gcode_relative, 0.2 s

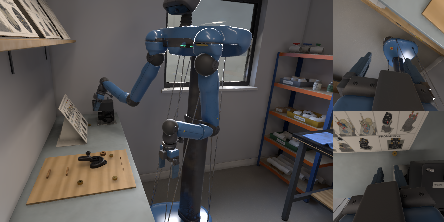R 305 -714 1021, 32 -11 -94, -18 -98 5, 34. L 299 234 954, 0 0 -100, 0 -100 0, 94. Base. Camera 880 945 1541, -59 -75 -30, -80 60 4

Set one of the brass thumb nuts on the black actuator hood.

T1 G91 G1 X3.8 Y-2.7 Z0.8 A3.4 B-4.7 C-12.7 S34.0
